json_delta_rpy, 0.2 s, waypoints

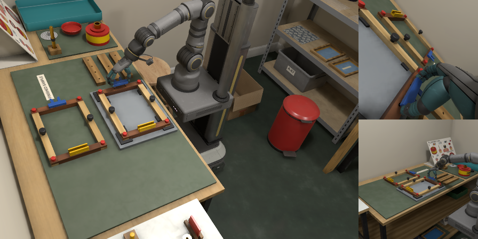R 452 71 74, 1 -2 -100, 100 1 1, 62, tips 13 3 105, 20 78 105, 5 78 105. Base. Camera 880 1080 985, -43 -56 -71, -86 50 13

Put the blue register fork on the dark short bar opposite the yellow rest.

{"arm": {"position": {"x": -0.5, "y": 0.4, "z": -8.2}, "rotation": {"roll": -0.5, "pitch": 0.0, "yaw": 0.0}, "grip": 0.59, "thumb": {"thumb_x": 0.7, "thumb_y": 25.9, "thumb_z": -2.8}, "index": {"index_x": -0.8, "index_y": -13.5, "index_z": 0.2}, "middle": {"middle_x": -0.5, "middle_y": -12.7, "middle_z": -1.1}}, "base": {"forward": 0.1, "left": -0.2, "turn_left": 0.0}}
